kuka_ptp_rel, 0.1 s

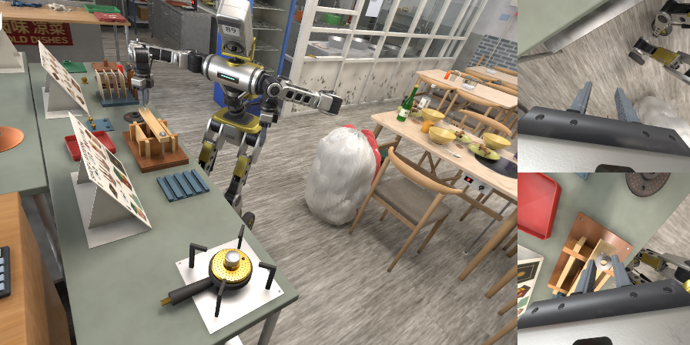R joints 92 72 -78 122 -83 101 -53, 355 -293 993, 0 -1 -100, -97 -24 0, 29. L joints 114 75 -95 122 -75 102 -22, 341 310 1031, 1 0 -100, -94 -34 0, 42. Torso joints 385. Base. Camera 1343 666 1603, -77 -26 -58, -42 89 16

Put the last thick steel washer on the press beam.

R: PTP_REL {A1 -0.11, A2 0.07, A3 -0.05, A4 -0.02, A5 -0.10, A6 -0.13, A7 -0.12}
R: GRIP(0.0)
L: PTP_REL {A1 0.01, A2 -0.06, A3 0.01, A4 0.01, A5 0.02, A6 0.01, A7 0.07}
